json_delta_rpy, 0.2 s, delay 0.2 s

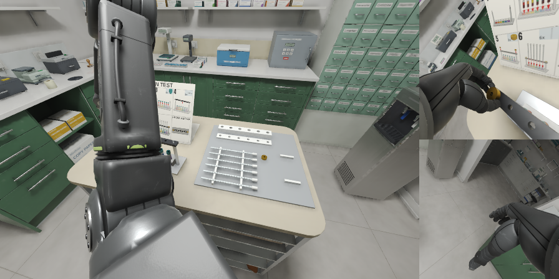R 415 -340 1116, 0 0 -100, 88 -48 0, 81, tips 13 -10 103, 18 89 104, 3 90 105, -11 90 102, -24 88 86. L 103 709 1020, -1 0 -100, 23 -97 0, 21, tips 13 -22 105, 20 -57 105, 5 -55 106, -8 -34 56, -18 -33 50. Base. Head 54 41. Camera 102 68 1403, 45 61 -65, 80 -59 0

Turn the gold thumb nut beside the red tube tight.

{"left": {"position": {"x": 0.2, "y": 0.3, "z": -0.2}, "rotation": {"roll": 0.0, "pitch": -0.2, "yaw": -11.7}, "grip": 0.06, "thumb": {"thumb_x": 0.5, "thumb_y": -9.7, "thumb_z": -2.1}, "index": {"index_x": -0.8, "index_y": 2.2, "index_z": -1.2}, "middle": {"middle_x": 0.0, "middle_y": 3.5, "middle_z": -0.9}, "ring": {"ring_x": 0.0, "ring_y": 0.0, "ring_z": -1.5}, "little": {"little_x": -0.3, "little_y": -0.1, "little_z": -1.3}}}
